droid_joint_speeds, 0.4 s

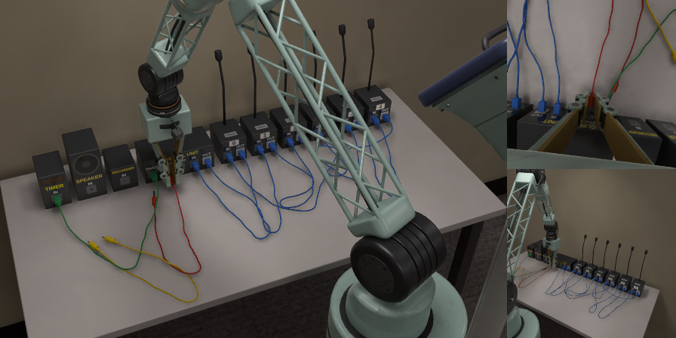R joints 68 42 108 0 30 22, 309 -685 52, 0 0 -100, 100 1 0, 12. Torso joints 52. Base. Camera 625 729 1317, -28 -70 -65, -93 37 0

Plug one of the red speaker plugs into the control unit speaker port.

[0.01, 0.02, -0.05, 0.00, 0.03, -0.01, 1.00, 0.000, 0.000, 0.000, 0.000]
